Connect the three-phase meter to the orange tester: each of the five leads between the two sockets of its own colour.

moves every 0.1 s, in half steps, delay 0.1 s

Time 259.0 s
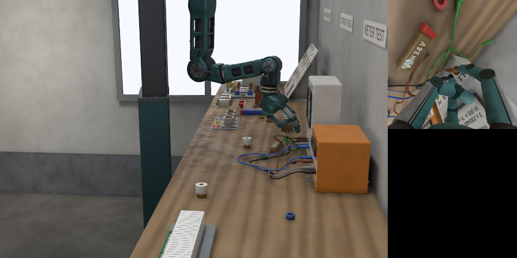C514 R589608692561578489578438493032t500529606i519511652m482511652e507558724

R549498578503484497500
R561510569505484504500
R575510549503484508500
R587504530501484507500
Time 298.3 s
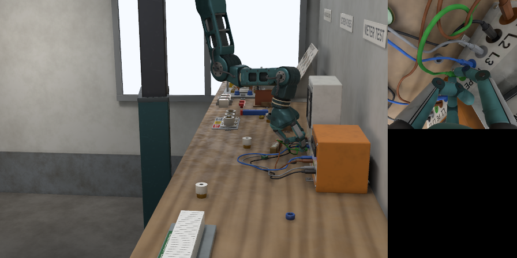C514 R587616655547588494587453488019t500530606i511506650m490506649e530555704

hold
Ri499499497m502499496
Ri510506498m490506498
hold
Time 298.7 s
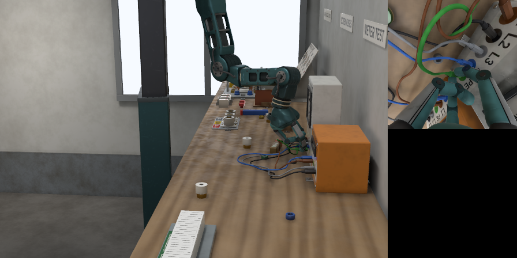C514 R587616655547588494587453488021t500530605i512507649m489506648e530555704

Rt500500501i510506498m490506498
Ri503502503m495503503
Ri498499504m500500504
Ri492495502m504498503
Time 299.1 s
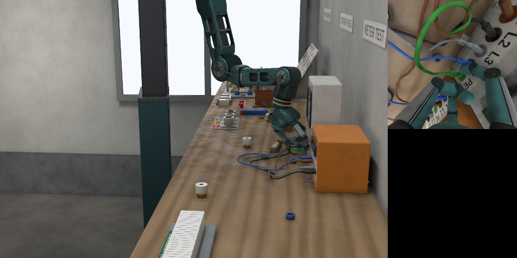C514 R588616655547588493587453488036t500530606i521512649m479512648e530555704

Ri492495502m503498502
Ri498499502m502499502
hold
hold
R486500503499498497500
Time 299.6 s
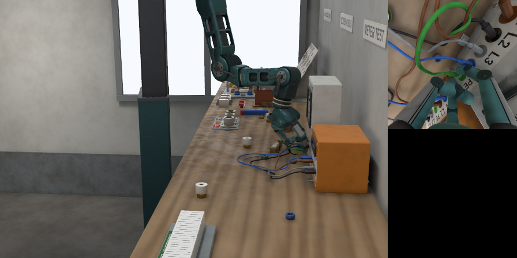C514 R588616655547588494587453488029t500530606i516509652m482510652e530555704

R474498507498498495500
R473498504500500496500
R480500503
hold
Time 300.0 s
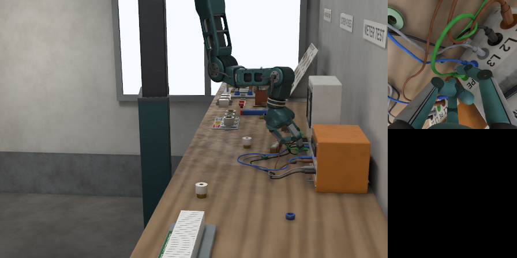C514 R584616656549587493586450489029t500530606i516509653m482510652e527556707

R497502501
hold
hold
hold
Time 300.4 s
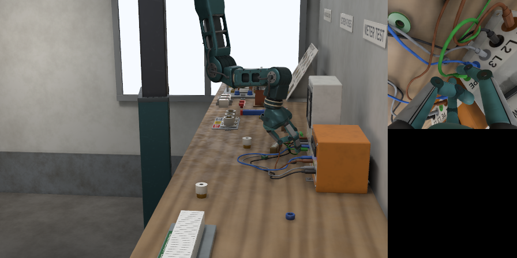C514 R582616656549587494586450488029t500530606i516509653m482510652e526556707

hold
Ri491495500m509495500
Ri480488488m520488488
Ri480488487m520488487
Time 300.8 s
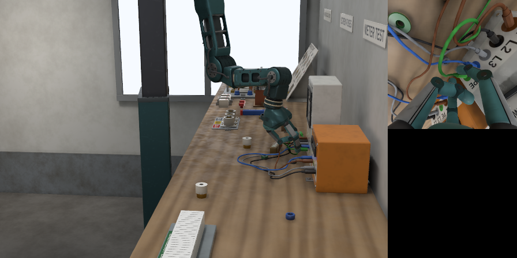C514 R582616656549587494586450489027t500530606i515509653m484509653e526556707

Ri481489486m519489486
Ri481489485m519489485
hold
hold
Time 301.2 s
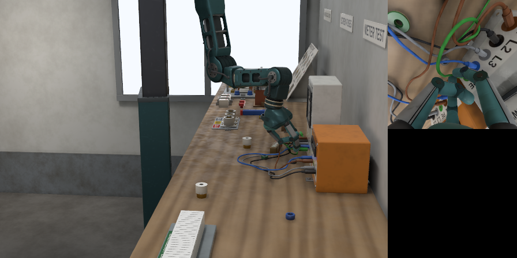C514 R583616656549587494586450489016t500530607i508504649m491505649e526556707

Rt500499499
hold
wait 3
R507500499
R520502497
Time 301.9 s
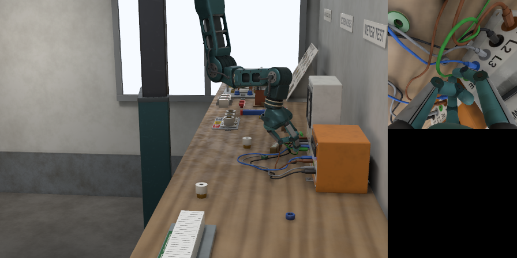C514 R583616656549587494586450488015t500529605i508504649m491505649e526556707

R535500494
R543500494499500497500
R542500493
R544498492t500500499
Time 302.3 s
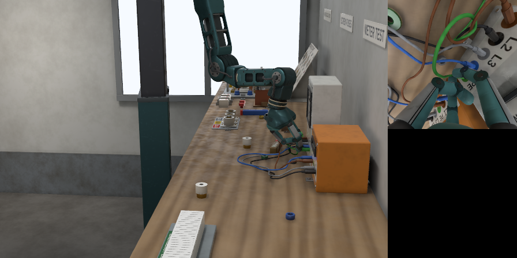C514 R585616656548588494587452487015t500529606i508504648m492505647e529555705

R543498494
R541498495
R526498495t500501501
R512498498
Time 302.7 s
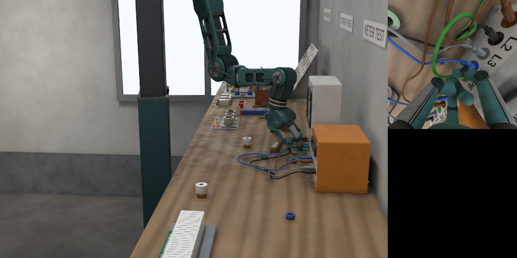C514 R585616656548588493587452487015t500529605i508504648m492505647e529555705

R503500499
R496500500
Rt500500501
hold
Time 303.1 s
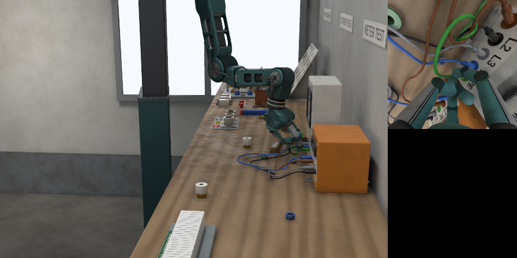C514 R585616656550587493586450488016t500530606i508504648m492505648e527556707

R498500499t500500499
hold
hold
Ri498499497m502499496
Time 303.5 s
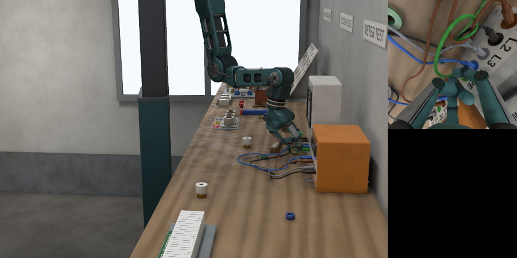C514 R585616656550586493586450489016t500530605i508504648m492505648e527556707

Rt500500501i510506499m490506499
R497500501
Ri510506498m490506498
R502500501i509505503m493504503
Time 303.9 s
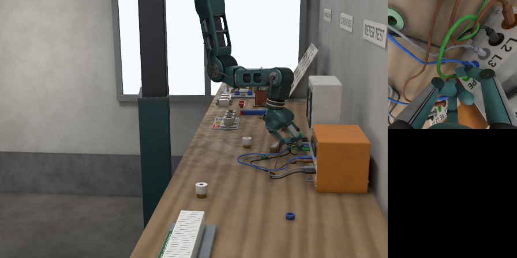C514 R584616656550587493586450488028t500530606i515509647m484509646e527556707

Ri504502505m497502505
Ri499500504m502499504
Ri496498503m502499503
Rt500500499i495497502
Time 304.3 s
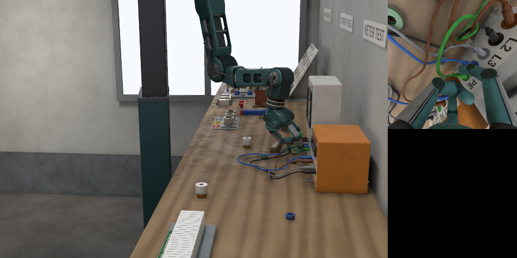C514 R584616656550587493586450488033t500530606i519511651m480511650e527556707

Ri495497502
Rt500499500i500500501
Rt500500501i502501500
R499496502i503502499
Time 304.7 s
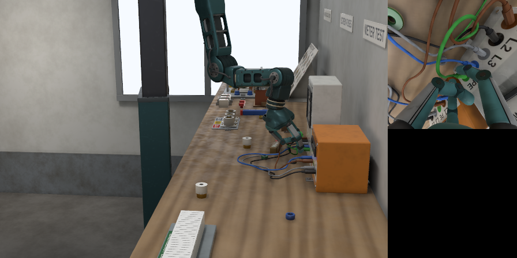C514 R584616656550587493586450488030t500529605i516509653m481511652e527556707

R493480506497500497500
R490464515492498493500m501500501
R487462532488486491500
R488466551490474494500
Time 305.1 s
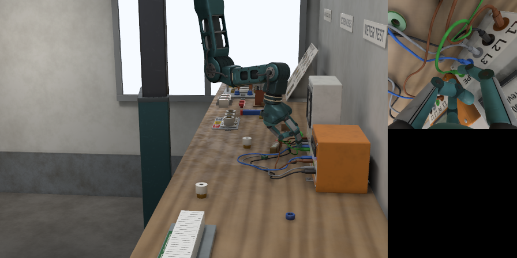C514 R583611658553584491584447492032t500530606i518511652m481511652e524557710

R491478565493468495500
R494492569496464499500
R496498569497464501500
R496500569499464502500
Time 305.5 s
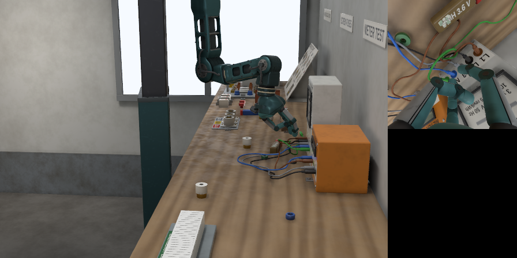C514 R581607672556583500582445516032t500530606i518511652m481511653e517558719

R493502571501464503500
R493504571501464503500
R493504571503464503500
R495504571503464503500
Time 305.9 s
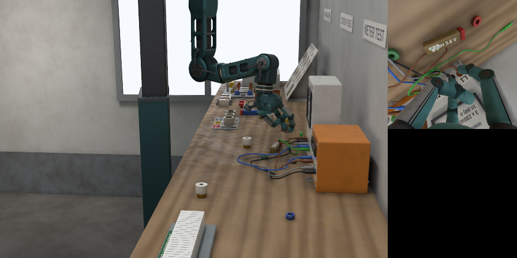C514 R580608688552584515576447537032t500530606i518511652m481511653e510558724

R498504570502464505500
R502504570502464505500
R506504571503464503500
R510502571502464501500
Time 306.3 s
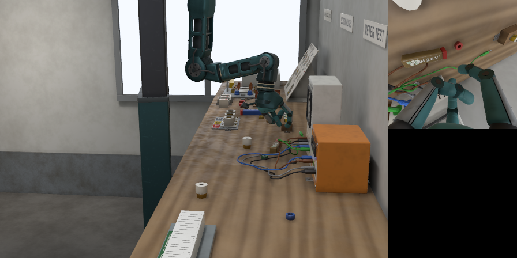C514 R579608704542586529565449556032t500530606i518511652m481511653e507558724

R517498571500464500500
R524496570500464500500
R534496565501464498500
R542498562502464501500
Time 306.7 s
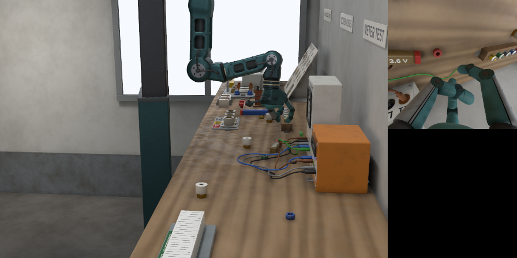C514 R583608720532586539548449572032t500530606i518511652m481511653e508558722

R548502558501464503500
R555508552500464504500
R560518543501464507500
R562522538500466504500
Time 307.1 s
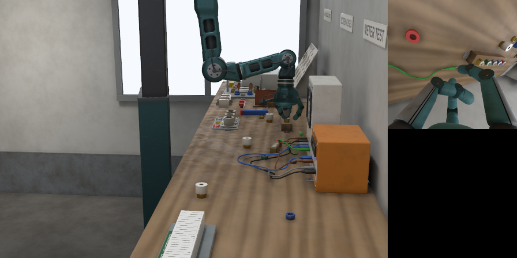C514 R594609733518587547528450582032t500530606i518511652m481511653e520558721

R553522528501472503500
R542520519500478500500
R526514510500486500500
R513506505500492500500
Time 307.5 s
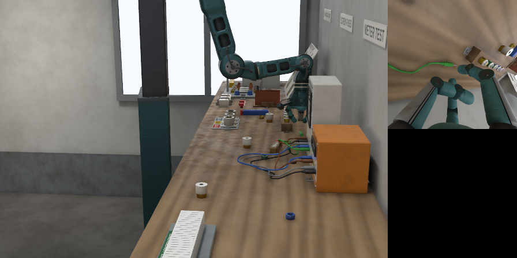C514 R604614738506587550512450586032t500530606i518511652m481511653e535556722

R506502500
hold
hold
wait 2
R499512502500498500500
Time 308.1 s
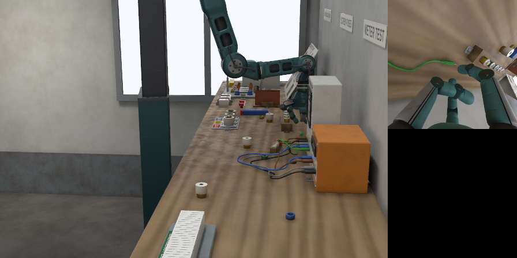C514 R605615739505587550510450586032t500530606i518511652m481511653e538555722

R501524503500494500500
R503530503500492500500
R505534504498494499500
R503534503499496497500
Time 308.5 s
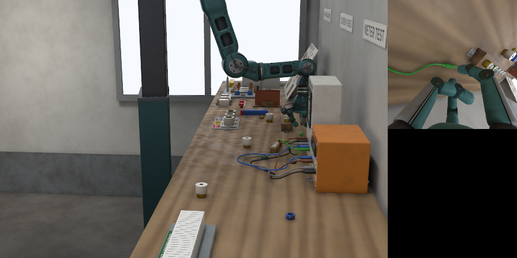C514 R605619739503587550507450586032t500530606i518511652m481511653e539554722

R502528501
R501520498500500500500
R501514498
hold
